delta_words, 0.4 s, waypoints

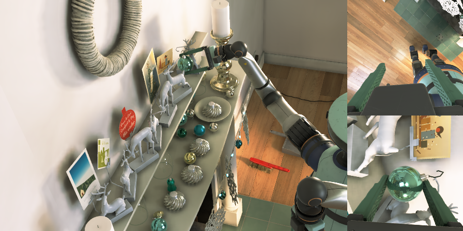R -91 1228 1589, -96 27 8, -20 -84 50, 66. L 216 1166 692, 0 100 0, -41 0 91, 80. Camera 2608, -8 69 72, 99 11 0

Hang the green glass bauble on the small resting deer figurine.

R right 3 down 3 away 2 tipaway 1 ccw 1 tipright 3 close 2
